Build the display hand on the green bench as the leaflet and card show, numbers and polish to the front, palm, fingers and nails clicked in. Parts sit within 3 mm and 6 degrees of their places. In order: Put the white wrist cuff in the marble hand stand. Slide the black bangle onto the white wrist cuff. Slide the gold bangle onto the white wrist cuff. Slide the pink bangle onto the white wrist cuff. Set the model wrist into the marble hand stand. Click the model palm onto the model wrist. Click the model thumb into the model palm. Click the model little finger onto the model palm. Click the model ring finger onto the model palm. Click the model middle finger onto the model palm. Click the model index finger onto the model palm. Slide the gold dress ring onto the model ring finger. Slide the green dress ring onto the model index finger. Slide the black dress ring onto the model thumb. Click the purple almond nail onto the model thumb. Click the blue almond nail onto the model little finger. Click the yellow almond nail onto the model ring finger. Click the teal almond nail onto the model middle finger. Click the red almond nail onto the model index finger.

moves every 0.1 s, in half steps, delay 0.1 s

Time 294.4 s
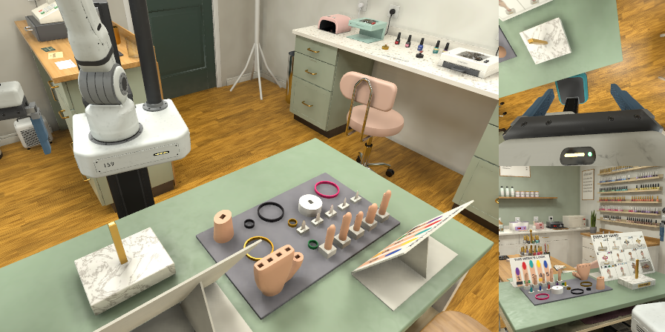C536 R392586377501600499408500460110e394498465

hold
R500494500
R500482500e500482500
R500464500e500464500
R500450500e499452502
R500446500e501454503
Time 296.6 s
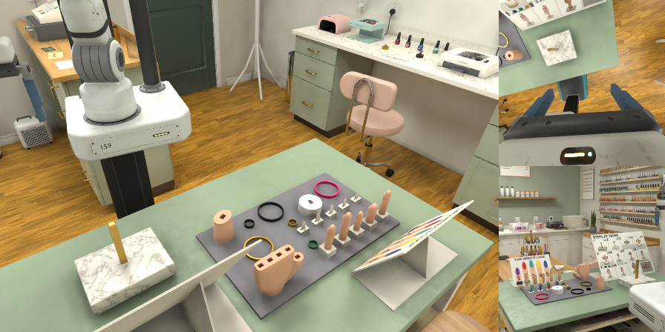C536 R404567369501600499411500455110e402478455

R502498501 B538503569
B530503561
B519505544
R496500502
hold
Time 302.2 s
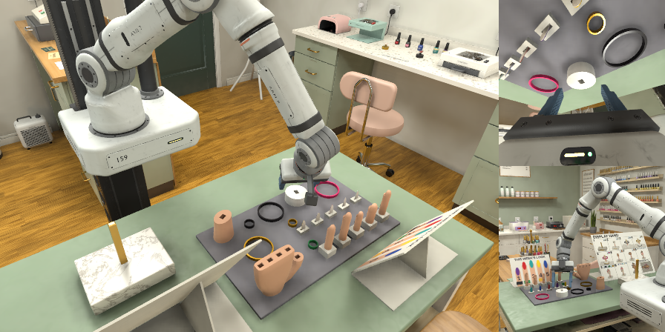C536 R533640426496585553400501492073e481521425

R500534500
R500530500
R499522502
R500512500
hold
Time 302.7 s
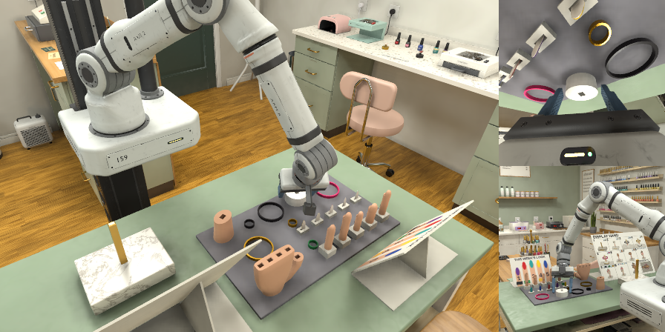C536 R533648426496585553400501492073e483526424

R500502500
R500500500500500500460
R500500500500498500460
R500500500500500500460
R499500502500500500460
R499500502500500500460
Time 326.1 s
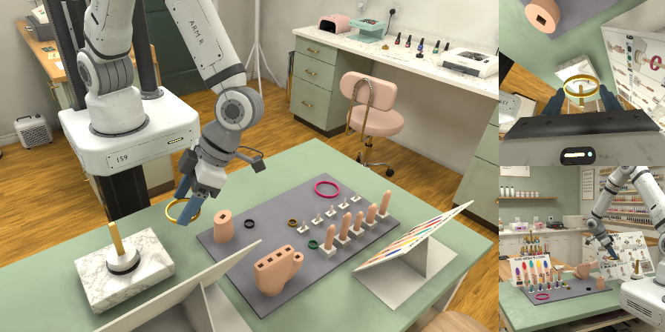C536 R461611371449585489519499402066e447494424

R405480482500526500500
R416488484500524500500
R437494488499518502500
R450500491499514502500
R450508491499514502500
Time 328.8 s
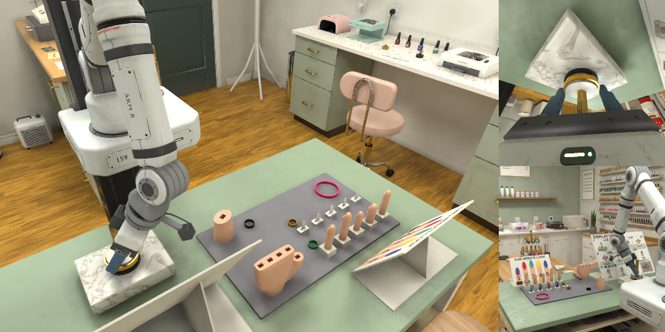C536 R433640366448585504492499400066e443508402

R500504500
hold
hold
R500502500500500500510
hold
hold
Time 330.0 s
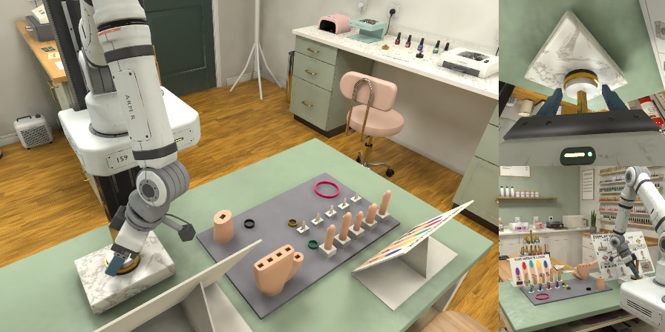C536 R433636366448585503492499400076e442505404

R527418515500508500504
R554430530500514500500
R573452544500518500500
R575474545502518501500
R562490535502516501500
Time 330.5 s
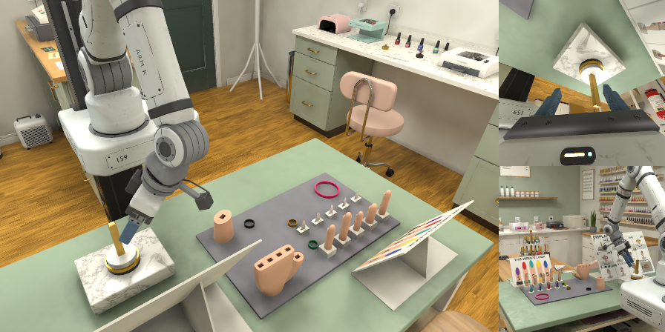C536 R447621374449586509481499402080e444498415

R552500531502516501500
R557502532500516500500
R573504544500518500500
R589508552500522500500
R600512556501526498500
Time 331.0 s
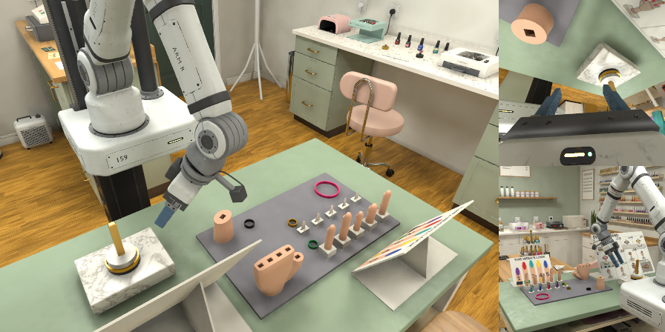C536 R464622384451585517465499406080e453501418

R601516557501526498500
R600520558501526498500
R600524558500526500500
R601526557500526500500
R600528556501526498500
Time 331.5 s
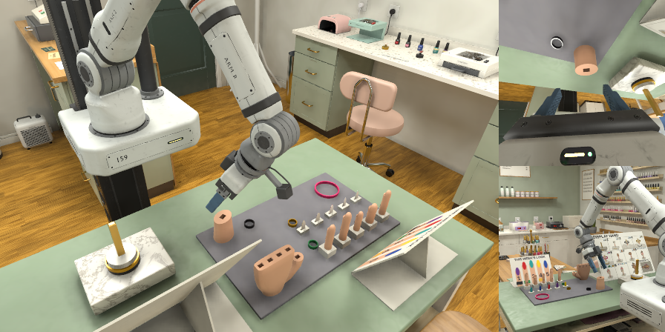C536 R490627399456585528445499416080e466509421

R600530556501526498500
R600530556501526498500
R601530557500526497500
R601528557500526497500
R601528557501526498500
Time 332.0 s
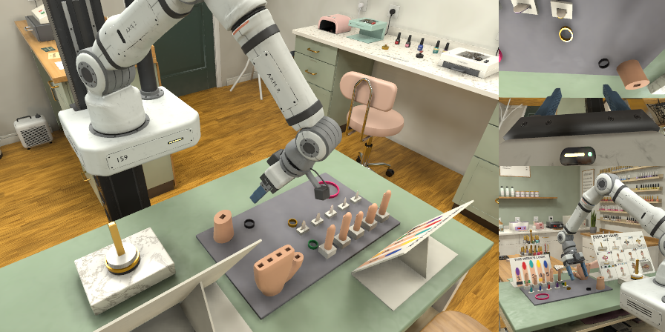C536 R516634414464585538428500431080e479519425

R603530555500526500500
R601530554500526500500
R600530556500526497500
R598528554500526497500
R595528552501524498500
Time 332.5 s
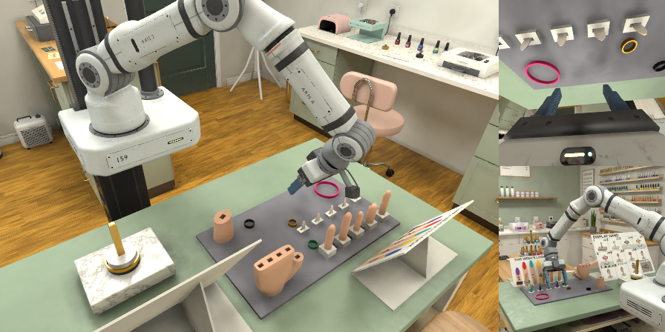C536 R542641428473585545414500448080e491533430

R579524540501520498500
R555518528500514497500
R530508515500508497500
hold
hold
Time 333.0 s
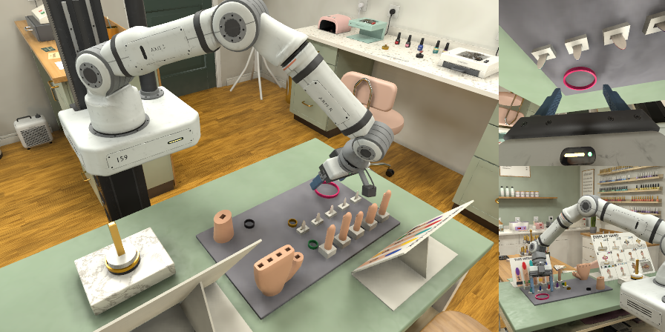C536 R554644435479585548409501457080e496541433

R498500499500500500500
hold
hold
R500514503
R502526504
R502528504
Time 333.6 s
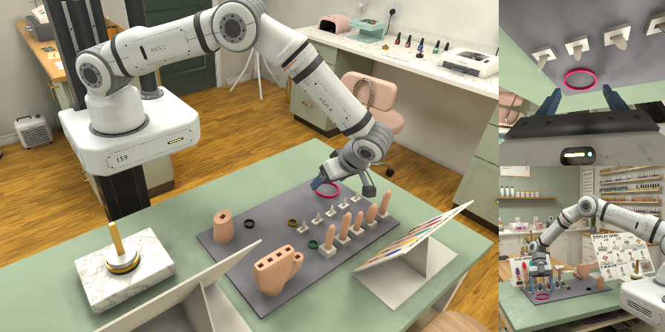C536 R554646435478585548409501457080e497543433

R502516501
hold
hold
R500500500500500500460
R500500500500500500460
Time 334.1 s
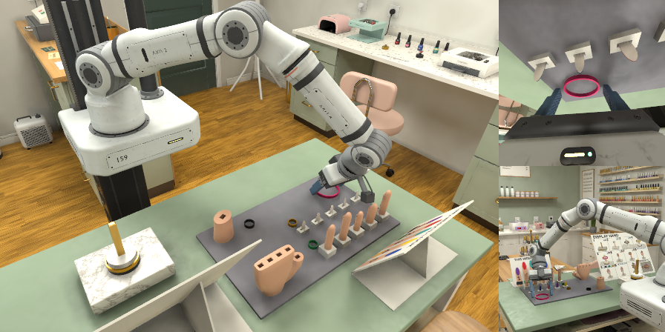C536 R555649435479585548409501457080e497544433

R499500502500500500460
R499500502500500500460
R500500500500500500490
R500500500500500500490
R498500499500500500490
hold
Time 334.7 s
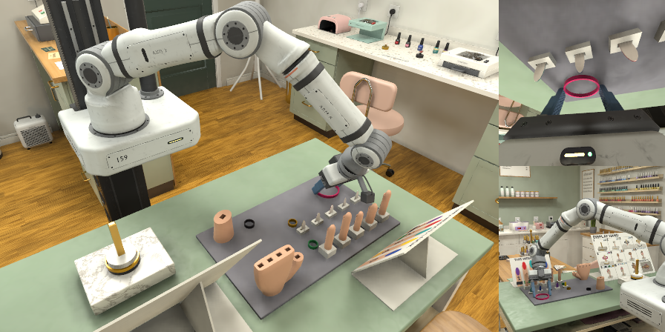C536 R555649435479585548409501457066e497544433

hold
hold
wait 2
R496478499
R487456494500502500500
R461440478500506500500
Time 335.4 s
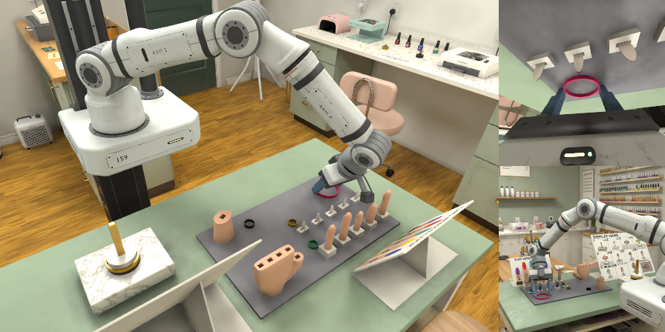C536 R554647435479585548409501458066e496541433

R434440463500512500500
R415446452500514500500
R406456450499514502500
R405462448500514503500
R403462447502516501500
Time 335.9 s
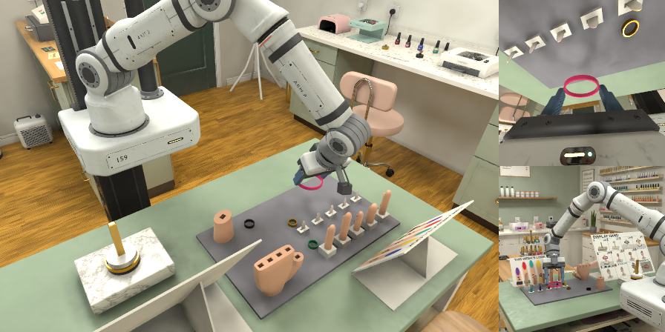C536 R535634425484585550405501468066e481521426

R405462446502516501500
R403462447499516502500
R406462447499516502500
R406462447499514502500
R405462446502514501500
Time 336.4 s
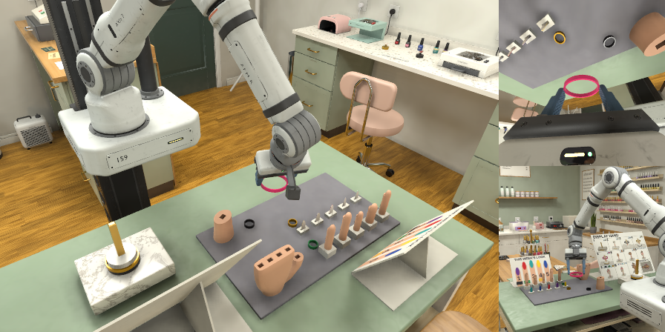C536 R511624411492585552402501482066e463506420

R405462446502514501500
R405462446500516503500
R406462447499516502500
R405466448499516502500
R405470446500514500500
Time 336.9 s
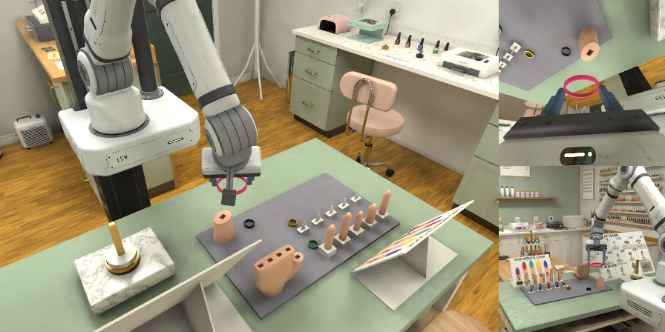C536 R486615397499585552400501496066e445497416

R403474444502516501500
R402478443500516503500
R402486443499516502500
R402490443499516502500
R402494443500516500500
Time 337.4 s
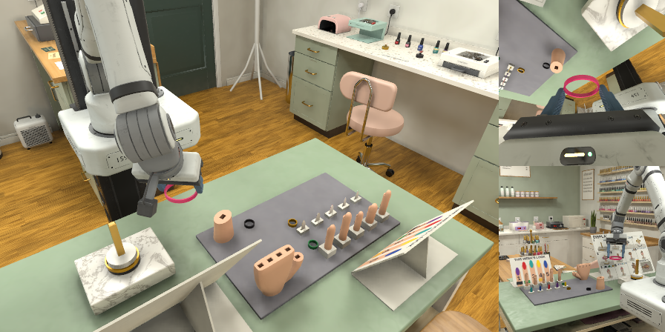C536 R461609382506585552401501511066e429495412

R402498443502516501500
R405506446500514503500
R414516450499514502500
R440540465499510502500
R469562481
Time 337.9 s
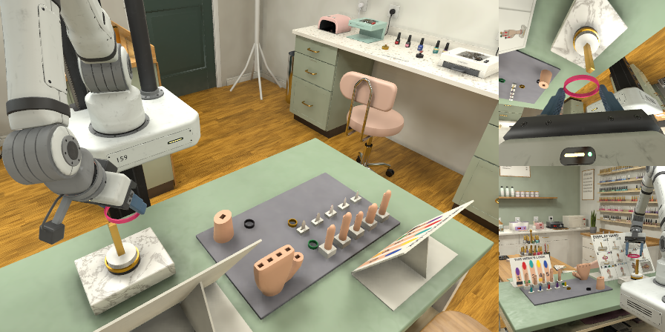C536 R439610369512585551403500523066e419497406

R491586492
R498598499
R500588500
R502562501
R502532501
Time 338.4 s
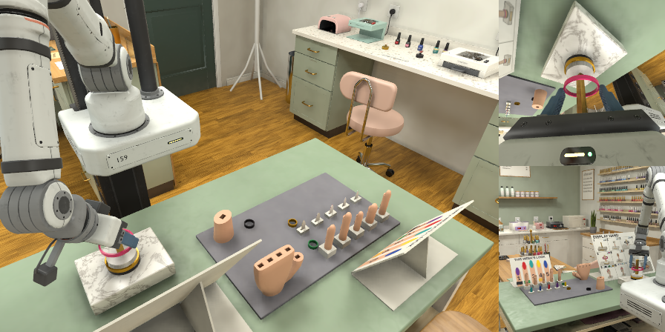C536 R435631367513585551403500525066e419508393

hold
hold
hold
hold
R500502500
R501506498500500497500
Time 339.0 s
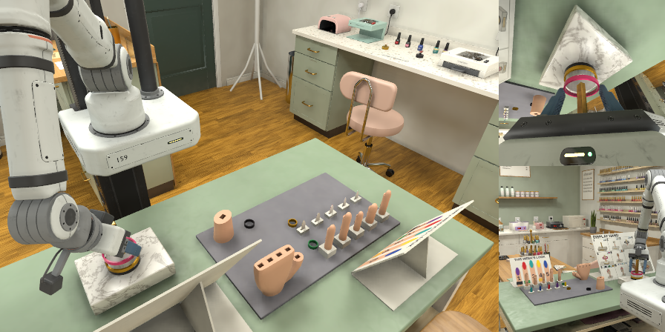C536 R435635367513585551403500525066e419510391

R501510498
R500510500
R502510501
R502510501
R500510500
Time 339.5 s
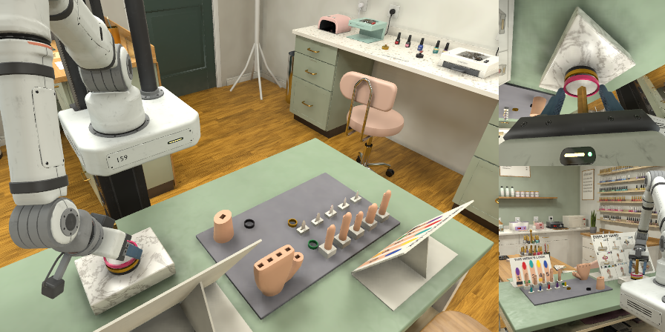C536 R435637367514585551403501525066e419512390

R500508500
hold
hold
R499502502500500500510
hold
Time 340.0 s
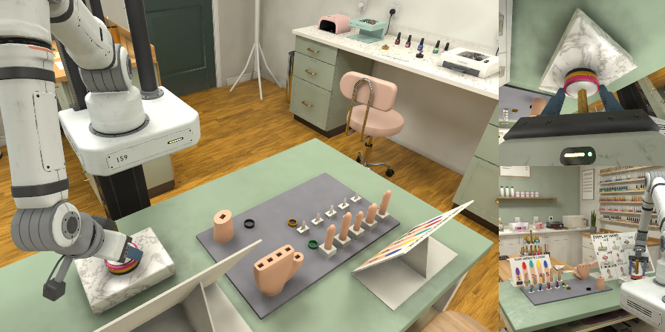C536 R435638367514585551403501525066e419512389

hold
R500500500
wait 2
R500476500
R500450500
R502420501
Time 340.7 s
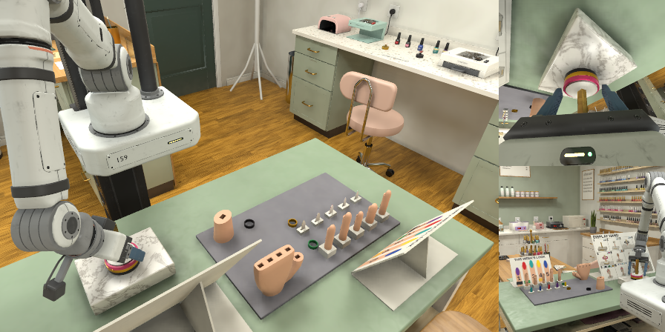C536 R435636367514585551403501525076e419509392

R509404505499502502480
R525412511493504505500
R540436521488506505500
R545466525488506505500
R542490522489508504500
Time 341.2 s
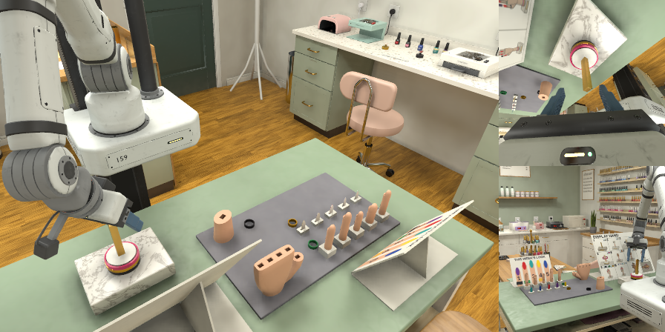C536 R441616370513588545404500528057e421496407

R553508527485510506500
R571520537479512509500
R586528547475512511500
R591536548473514511500
R589542547473516511500
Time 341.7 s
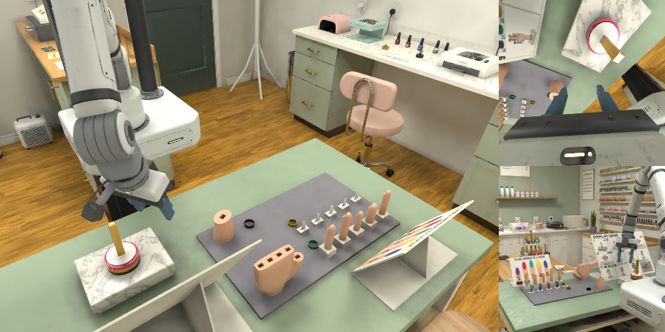C536 R456619378510595531407498536056e428492415

R589544547474516509500
R589544547474514509500
R584542543475514508500
R568534537479510506500
R549522526486508504500
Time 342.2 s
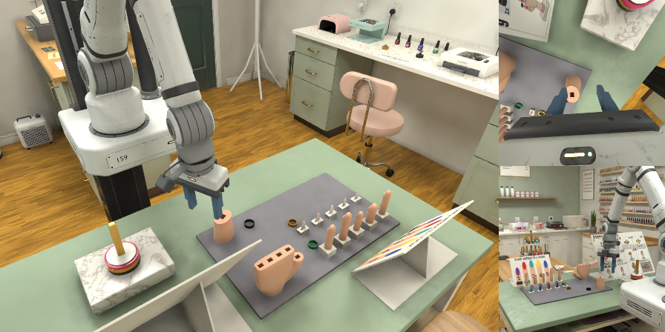C536 R479631390503600507413499549056e445493423

R524512512493504502500
R509504502497502500500
hold
R500498500
hold
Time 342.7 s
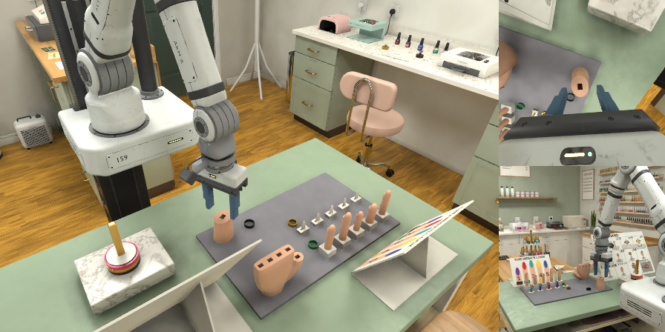C536 R485634393501600500414501552056e450495425

hold
R500514494
R502526491
R502536491500500503500
R501534496
R500526500
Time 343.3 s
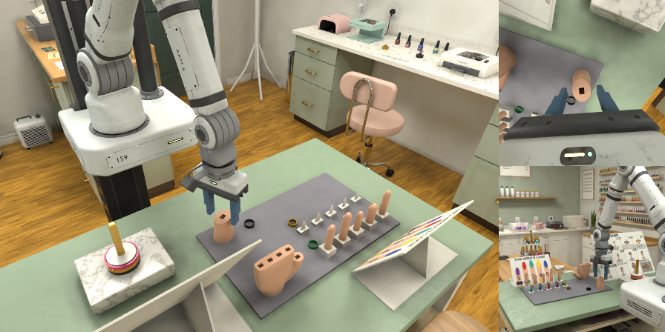C536 R486638392501600500414501552056e453498422

R499514502
R499506502
hold
hold
R500500500500500500460
R500500500500500500460
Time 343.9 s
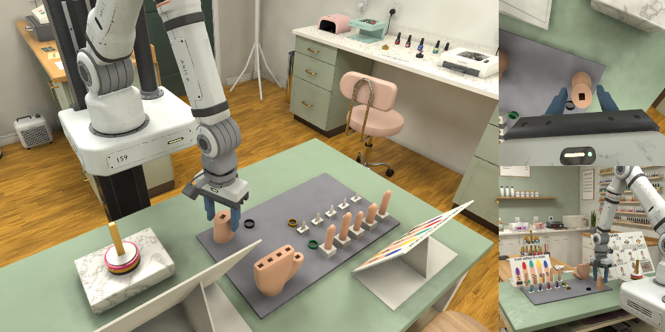C536 R486642392500600500414500552056e455500420

R500500500500500500460
R500498500500500500460
R500498500500500500461
hold
hold
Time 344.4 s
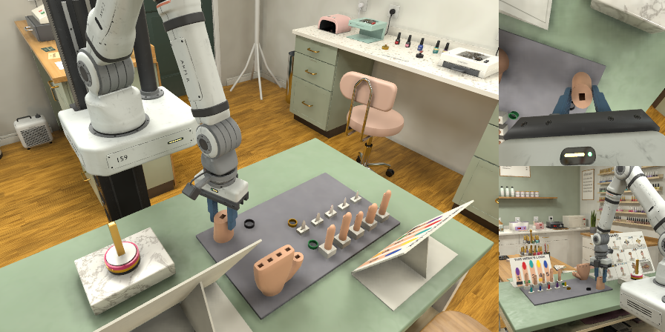C536 R486642392500600500414500552038e455500420

hold
R500480500
R498456499
R490428497500502500500
R482412493500504500500
R469406484500508500500
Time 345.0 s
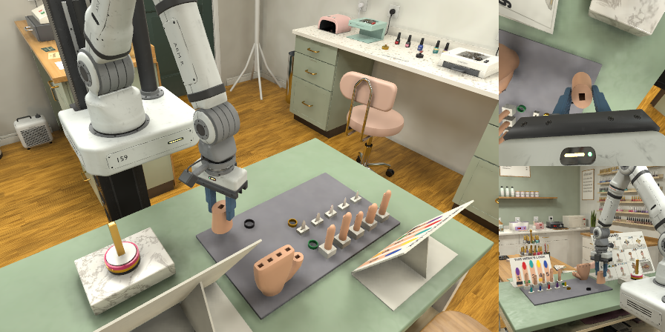C536 R484629391500600500415500553038e447493427

R457410477500510500500
R444422471500514500500
R436436467500514500500
R444454471502512501500
R455470475500510503500
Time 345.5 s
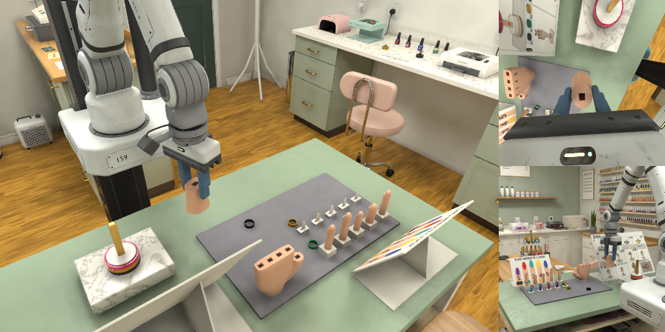C536 R472611384501600500421501561038e434485433

R457478477499510502500
R451478474500512500500
R433472467500516500500
R420468458499518502500
R411470453500520503500
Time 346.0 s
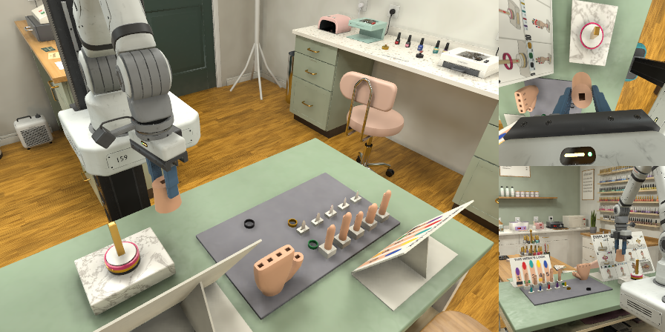C536 R455604376501600500429500571038e423482436

R408478454502520501500
R414490456500520500500
R424502462499518502500
R450516476500512503500
R476524488
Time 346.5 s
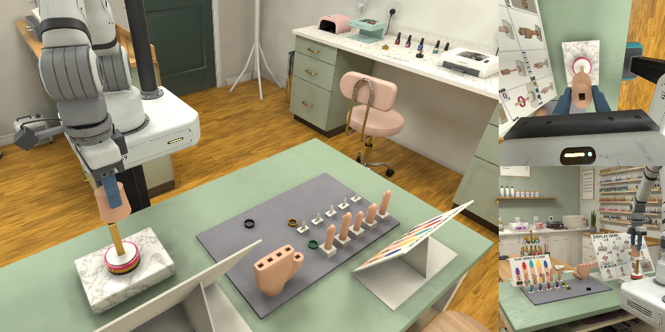C536 R435602366500600501441500581038e417482432

R494518495500502500500
hold
R499500502
hold
hold
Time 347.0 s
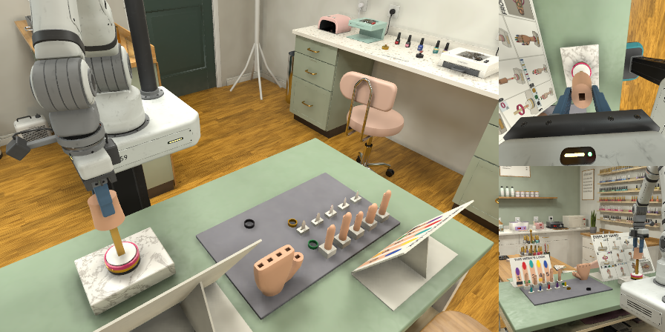C536 R434605365500600501442500582038e417483431

hold
hold
R502502501497500500500
R502504504
R500506503
R499508502
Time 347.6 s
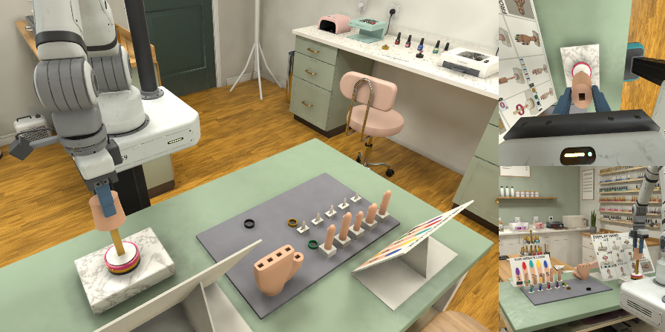C536 R435606366500600499442501582038e417483431

R500514500
R500520500
R500532500
R500544500
R500548500500500500500
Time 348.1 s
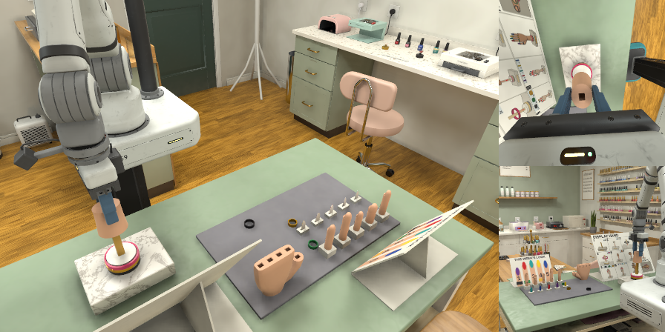C536 R435611366500600499442501582038e418484428

R500550500
R499550502
R499548502
R502540501
R502530501
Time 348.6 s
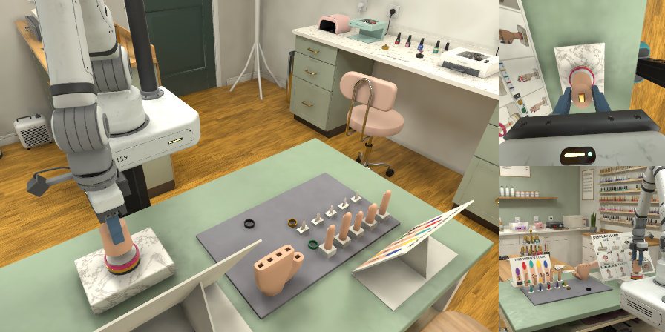C536 R435624365500600499442501582038e420489418

R500518500
R500510500
hold
hold
R500500500500500500510
hold
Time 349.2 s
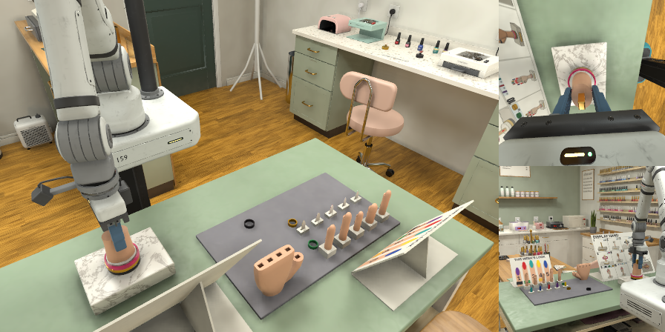C536 R435628365500600499442501582038e422491414

hold
hold
hold
hold
R500480500
R502456501
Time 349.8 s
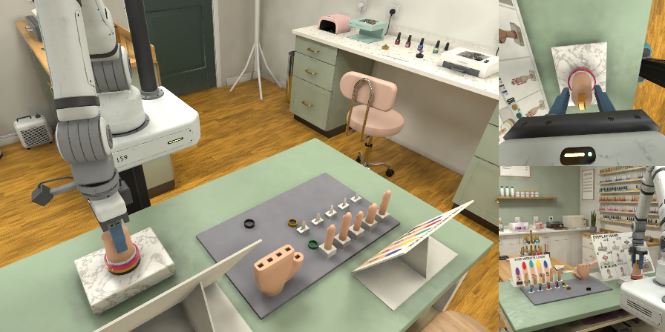C536 R435627365500600499442501582048e421491415

R508430499
R520418498500500500497
R541430495
R556454492
R556478492
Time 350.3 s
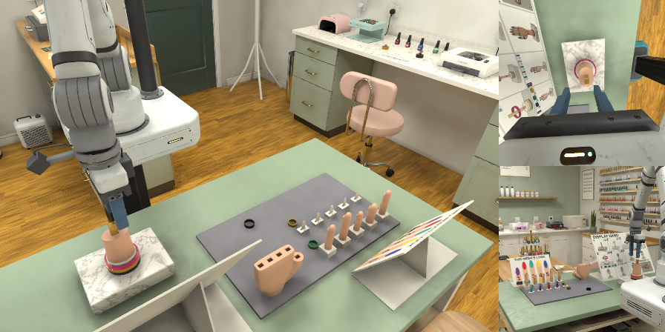C536 R442610365500600499442501582045e421485426

R549492492
R556502492
R573506491
R591510488
R601512486
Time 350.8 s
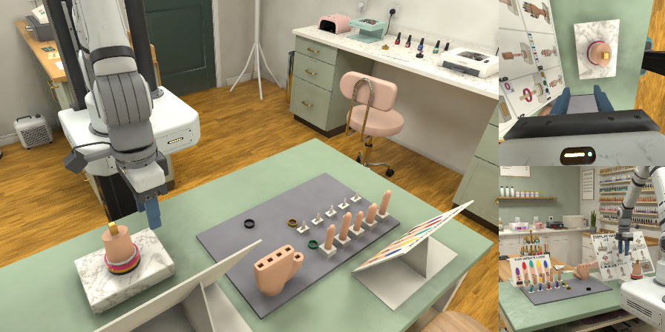C536 R460610363500600499442500582045e429488423

R605516487
R605518487
R605520487
R603520487
R603520487
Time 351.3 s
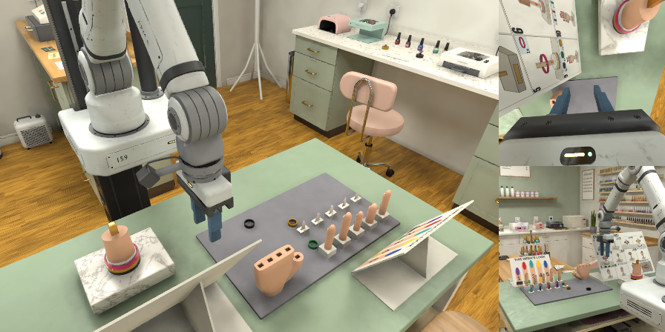C536 R487615359500600500442500582045e444497417

R603520487
R601526489
R593530489
R565534492
R535534496
